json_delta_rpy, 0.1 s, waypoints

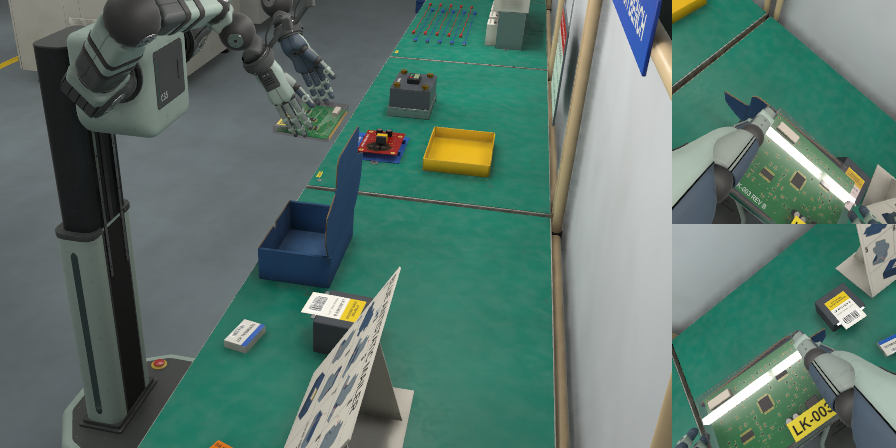R 435 -28 426, 26 85 -46, 43 -53 -73, 25, tips 47 87 63, 22 121 81, 4 129 86, -15 122 82. L 437 33 433, 28 -85 -45, -42 -53 74, 26, tips 47 -87 62, 23 -121 82, 4 -130 85, -15 -123 81. Base. Camera 855 -1505 940, -20 86 -47, 97 23 2

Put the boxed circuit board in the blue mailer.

{"right": {"position": {"x": -0.4, "y": 3.6, "z": 1.1}, "rotation": {"roll": 1.3, "pitch": -0.1, "yaw": 0.5}, "grip": 0.26, "thumb": {"thumb_x": 0.4, "thumb_y": 0.1, "thumb_z": -0.6}, "index": {"index_x": 0.1, "index_y": 0.0, "index_z": 0.0}, "middle": {"middle_x": 0.3, "middle_y": -8.4, "middle_z": 8.5}, "ring": {"ring_x": 0.6, "ring_y": -5.0, "ring_z": 5.1}}, "left": {"position": {"x": 0.7, "y": -5.4, "z": 1.3}, "rotation": {"roll": -1.1, "pitch": -0.4, "yaw": -0.6}, "grip": 0.31, "thumb": {"thumb_x": 0.2, "thumb_y": -0.4, "thumb_z": 0.7}, "index": {"index_x": 0.1, "index_y": 0.0, "index_z": 0.0}, "middle": {"middle_x": -1.0, "middle_y": 0.9, "middle_z": 0.9}, "ring": {"ring_x": 0.9, "ring_y": 11.4, "ring_z": 11.2}}, "base": {"forward": -3.3, "left": 1.8, "turn_left": 0.0}}
